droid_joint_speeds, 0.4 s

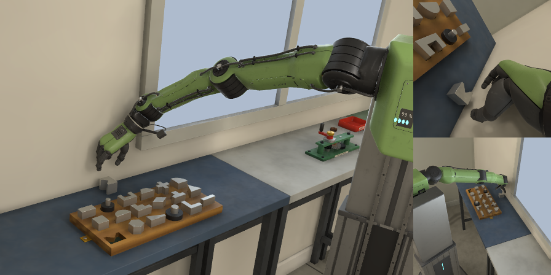R joints -47 67 28 32 67, 63 -814 83, -16 -35 -93, 95 -32 -4, 33, tips 16 13 124, 15 80 125, 7 44 74, -10 40 66. Torso joints 841. Camera 1273 31 786, -85 -37 -37, -44 89 12

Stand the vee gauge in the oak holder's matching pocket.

[0.01, -0.01, 0.01, -0.02, -0.01, 0.67, 0.000, 0.006, 0.000, 0.000, -0.006, 0.000, 0.000, 0.000, 0.000, 0.000, 0.000, 0.000, 0.000]
